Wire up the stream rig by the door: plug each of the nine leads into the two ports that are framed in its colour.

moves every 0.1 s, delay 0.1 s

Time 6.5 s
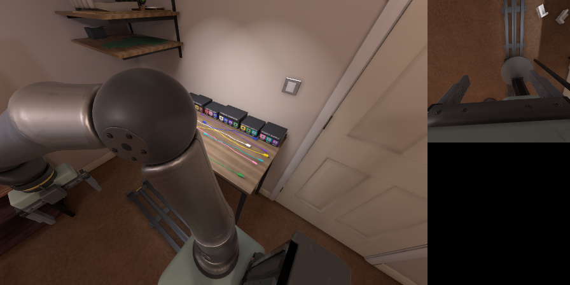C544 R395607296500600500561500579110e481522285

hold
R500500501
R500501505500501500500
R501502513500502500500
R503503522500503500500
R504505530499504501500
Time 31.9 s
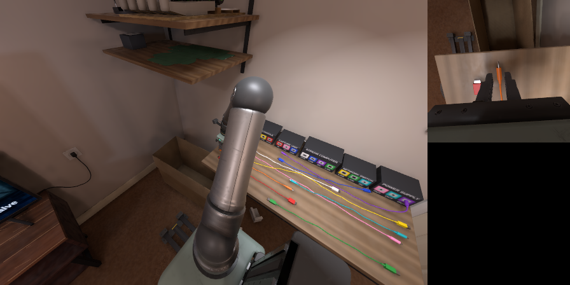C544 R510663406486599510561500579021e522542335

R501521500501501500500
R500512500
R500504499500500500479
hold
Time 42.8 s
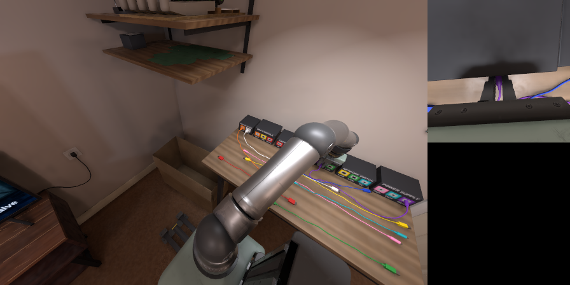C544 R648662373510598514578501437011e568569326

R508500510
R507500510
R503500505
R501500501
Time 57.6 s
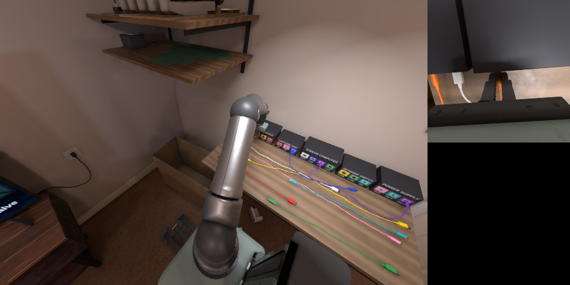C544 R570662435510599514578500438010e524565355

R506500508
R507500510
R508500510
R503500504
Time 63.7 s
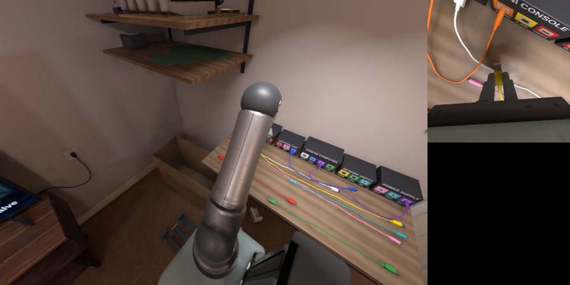C544 R567656412504598517596500474014e526547339

R518508525501528499500
R519512524501523499500
R515513519500513500500
R510511512500504500500
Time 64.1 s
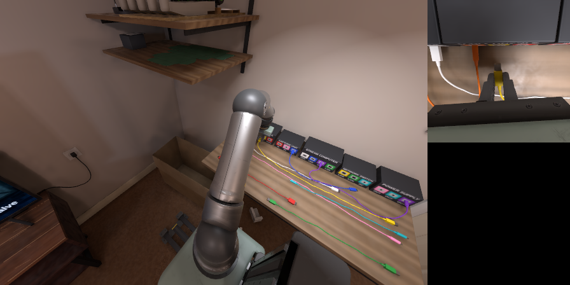C544 R574660422511598514579500438014e525558350

R506506506
hold
hold
hold
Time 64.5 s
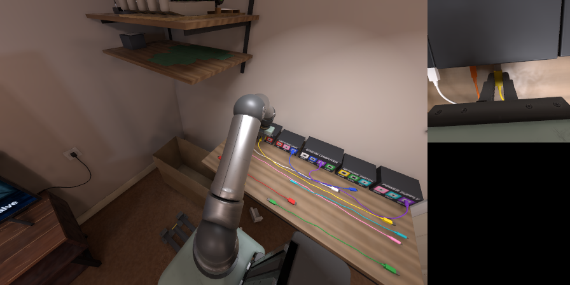C544 R576662425511598514578500437014e526560351

R501500501
R502500502
R503500504
R504500506
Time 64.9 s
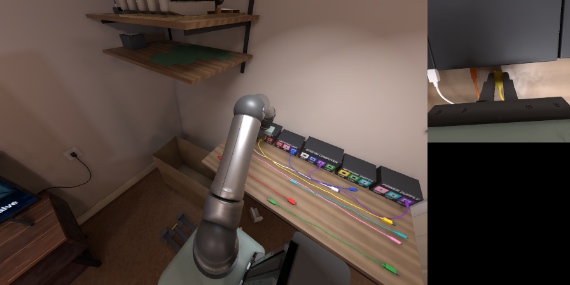C544 R577662426511598514578500437014e527561352

R505500506
R505500506
R506500507
R506500508
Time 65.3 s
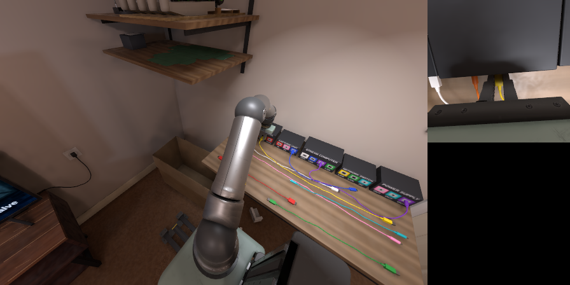C544 R579662428510599513578500437014e528563353

R508500509
R508501510
R503501504
R501501500
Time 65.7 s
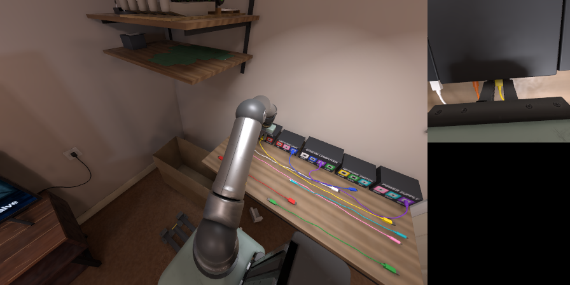C544 R580662429511599513578500437014e529565354

R500501500
R500500499
hold
hold
R500500499500500500510
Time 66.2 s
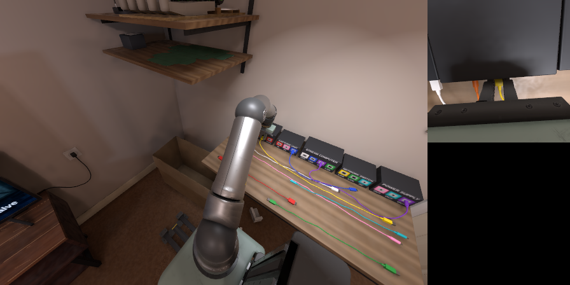C544 R579662429511598514578500438014e528564353

R500500499500500500509
R500500500
hold
R497495497
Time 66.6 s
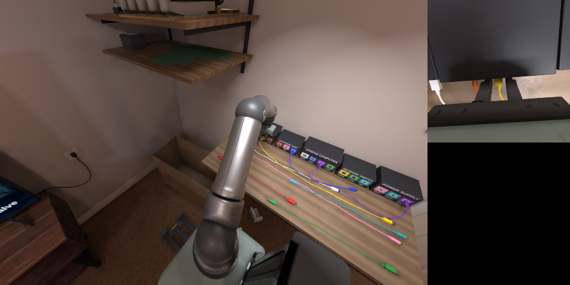C544 R579662429511598514578500438023e528564353

R493485492
R487478486500495500500
R480477482500485500500
R477481481500476500500e500471473
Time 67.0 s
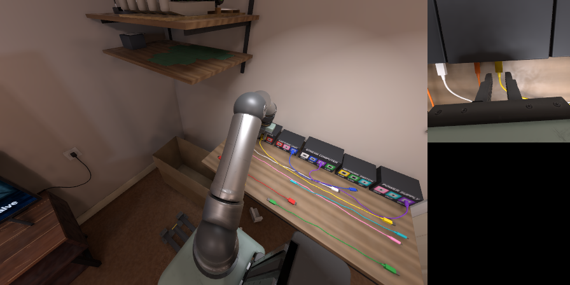C544 R574654423510598516584500446023e525554346

R478488483499469500500
R481495486499466500500
R481499488500465500500
R482501489500465500500
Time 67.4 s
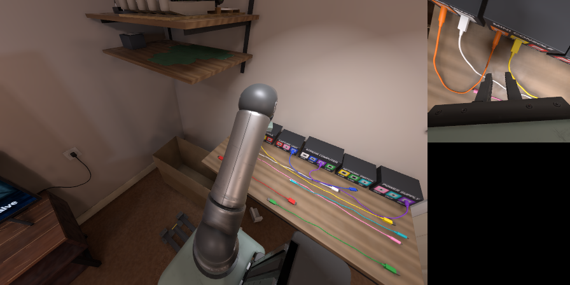C544 R564650416501598518600499501023e528546337

R483503489499465501500
R482505489499465501500
R482506489500465500500
R481508488500467500500
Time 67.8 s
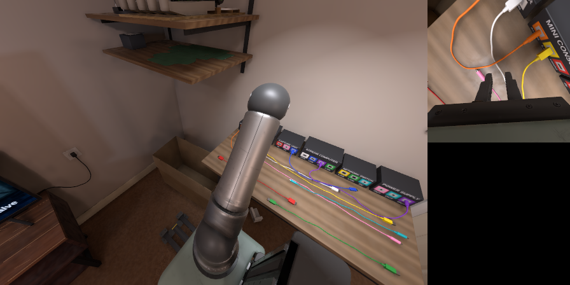C544 R556652411491598515586500552023e533544332

R481511488499470500500
R483512489499477500500
R485511491500487500500
R490508494
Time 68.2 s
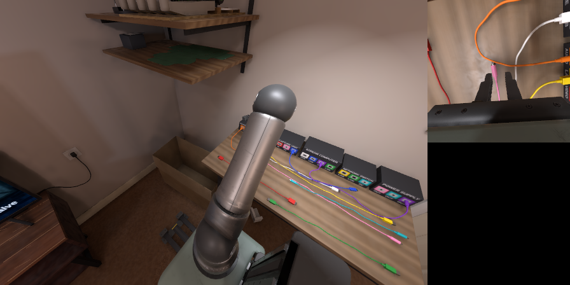C544 R548657406487599512567500574023e535544331

R496504497
R499501500500500500500
R500500500
hold
R501506500500499500500
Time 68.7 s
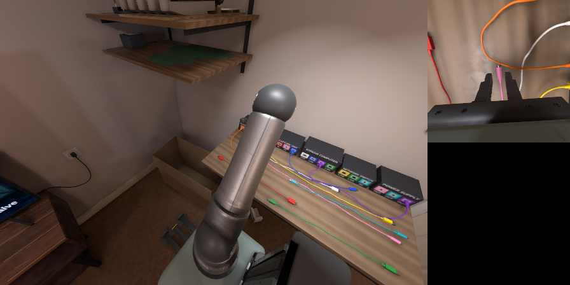C544 R548658406487599512567500574023e535544331

R501518499500497500500
R501526499500497500500
R501525500500498500500
R500517500
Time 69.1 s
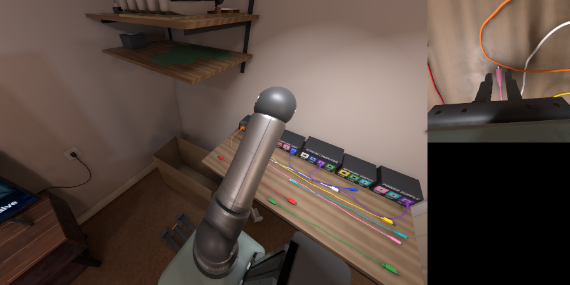C544 R548667406487599511564500577023e538549335

R500507500
R500501499500500500477
hold
hold
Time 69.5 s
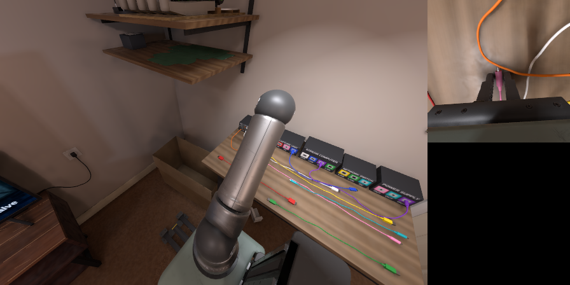C544 R548669406487598511564500577011e538549335

hold
R505499497
R513495491
R519484489500504500500
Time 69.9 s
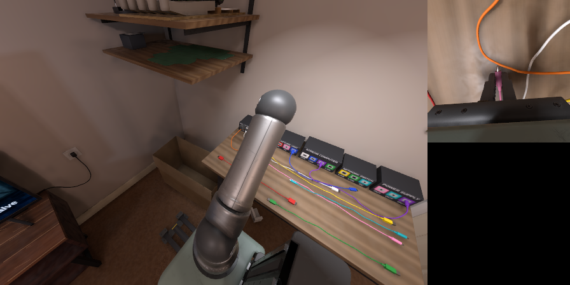C544 R551668404487599511564500577011e539549334

R521470492500510500500
R526467495500518500500
R532476496500526500500
R536488495500531500500
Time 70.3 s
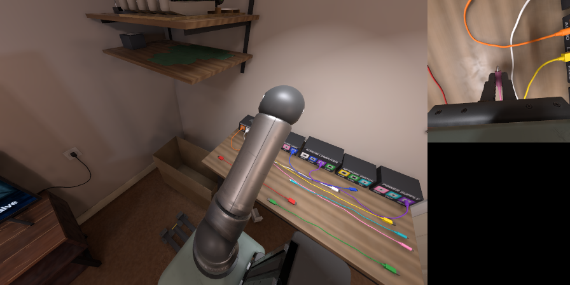C544 R562656401490598514582500557011e538543328

R536496496500533500500
R535500496500534500500
R534501496500534500500
R533500496500533500500
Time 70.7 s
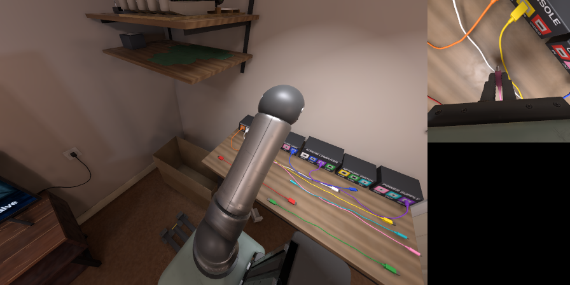C544 R578655399498598517600500508011e538544329

R534500496500533500500
R536501495500533499500
R538500495500533499500
R538503499500529499500
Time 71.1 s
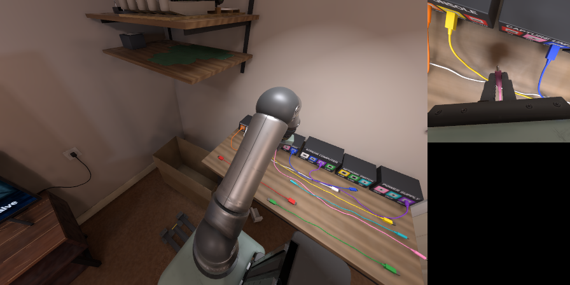C544 R597655397508598516588500453011e538547333

R535511505500523500500
R527515510500515500500
R517514511501507499500
R508509508
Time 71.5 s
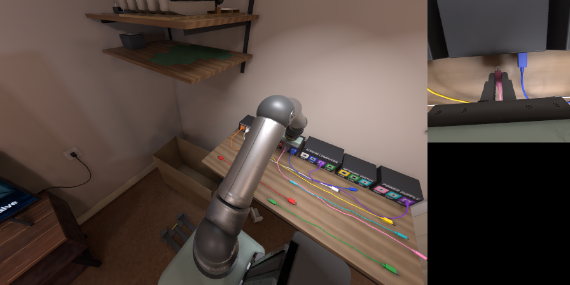C544 R606661400511598514578500437011e542556340

R502504503500500500500
R500501501
hold
hold
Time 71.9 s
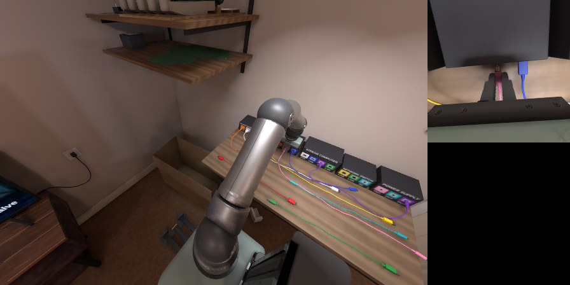C544 R607662401511598514578500437011e543558341

R501500502
R503500504
R504500504
R504499505
R504499505
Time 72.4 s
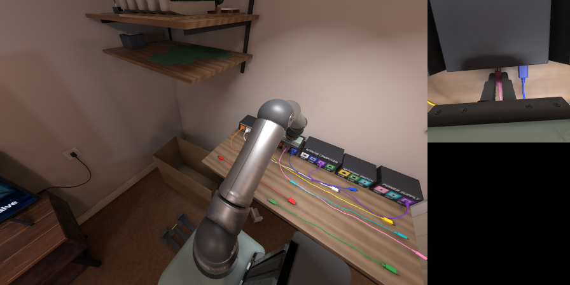C544 R609662403511598514578500437011e544560342

R505500506
R505500506
R506500507501499499500
R507500509
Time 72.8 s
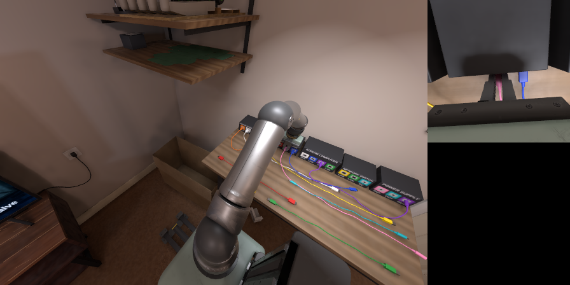C544 R610661405511599513578500438011e545562343

R506500508
R503500504
R501500501
R500500500
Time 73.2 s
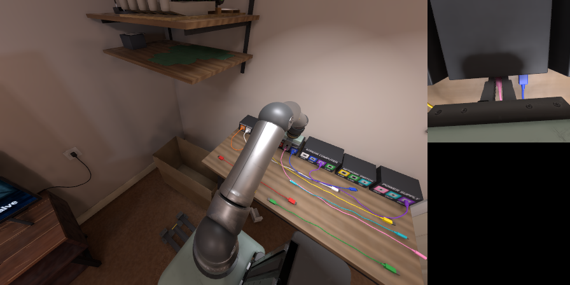C544 R610662405511599513578500438011e545561343

hold
hold
R500500500500500500510
hold
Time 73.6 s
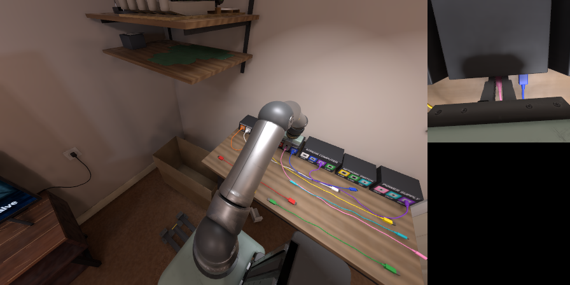C544 R610662405511598514578500438021e544561342

hold
hold
R498495497
R494485491
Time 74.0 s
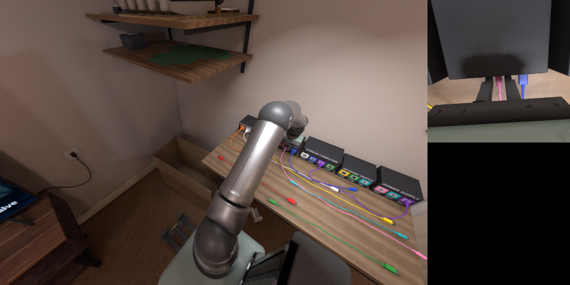C544 R609661404511598514578500438021e544560342

R495477481500504500505
R502474469500509500500
R513479460500516500500
R525489457500524500500e503489486
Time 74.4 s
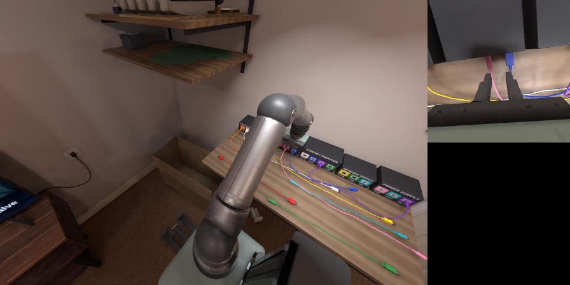C544 R611651392514598513569500427026e540550335

R532498460500529501500
R533501461500531501500
R532500462499532500500
R532500462499534500500
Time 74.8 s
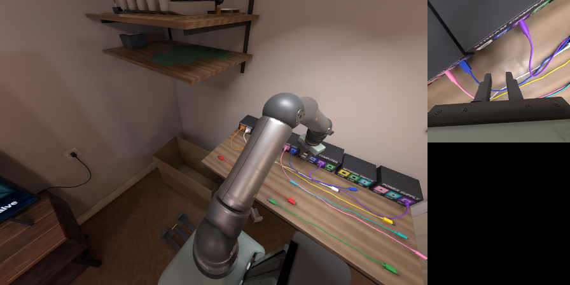C544 R627650372517598504522500402026e544551333

R532500462500534500500
R531500462500533500500
R532501462500532500500
R533504461500531500500
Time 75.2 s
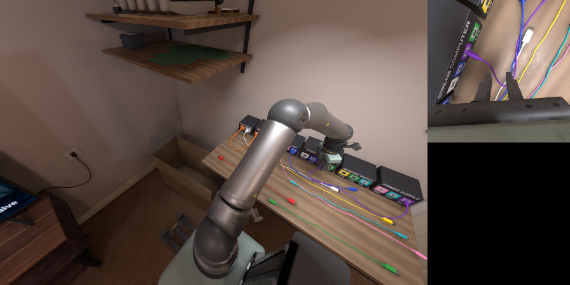C544 R641650355517598495471500404026e550557334

R531508462500527500500
R528514467500522500500
R522516474500515500500
R516514481500507500500
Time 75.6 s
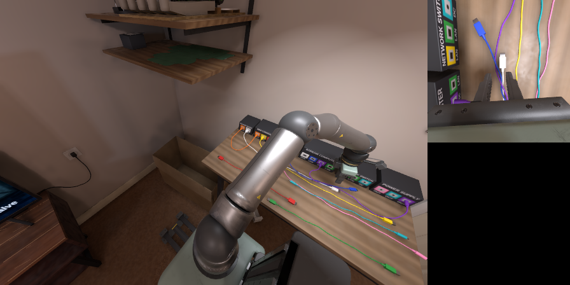C544 R652656342514599491445500416026e560565333

R509509489
hold
hold
hold
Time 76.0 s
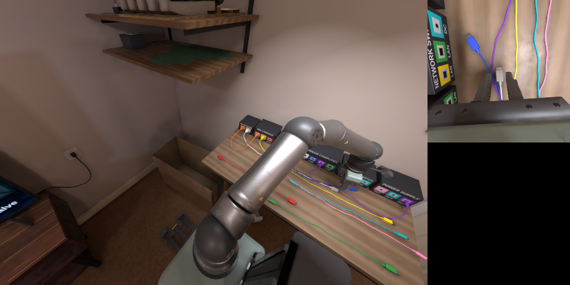C544 R654658339514599491444500417026e562567332

hold
R504505494501500502490
R508511488502500504500
R510518484504500505500
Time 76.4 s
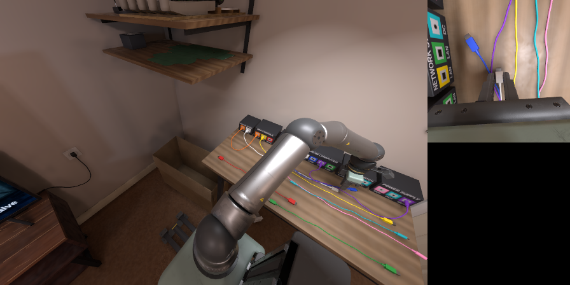C544 R656661336510599493444500417016e565569330

R509521486504500505500
R507520490502500504500
R503516497501500502500
R501508501
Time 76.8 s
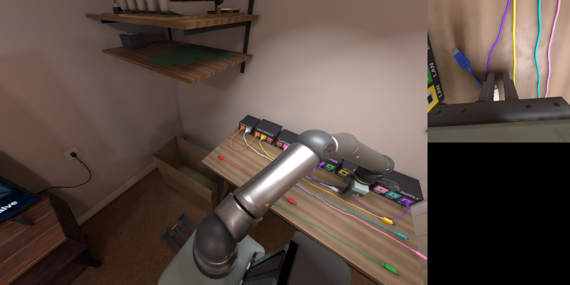C544 R659669333506600496444500417016e572575325

R501502502500500499509
R502500504
R503500506500500500504
R503500506
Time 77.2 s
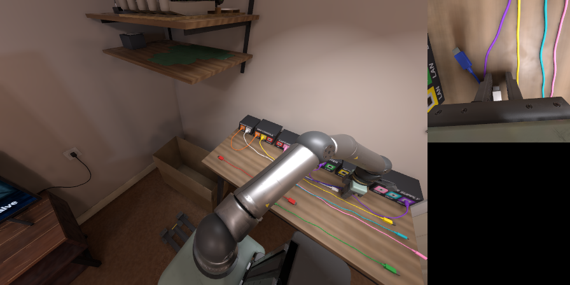C544 R660669335506600496444500417029e573577326

R501500506499500499500
R495500506499500498500
R491500508499500497500
R488499508498500497500
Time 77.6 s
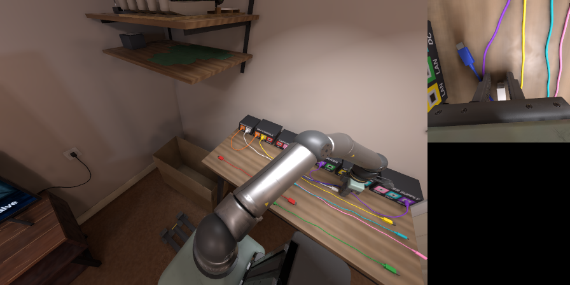C544 R658669337509599495444500417029e570576329

R487499508497500497500
R489500507497500496500
R491500505498500496497
R494500503
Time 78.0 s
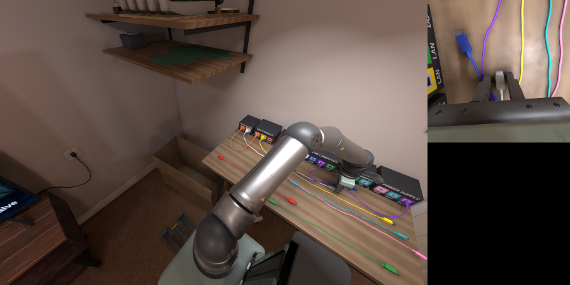C544 R653669340515598491444501417026e564572333

R496501501499500500500
hold
hold
hold
R500501500500500500474
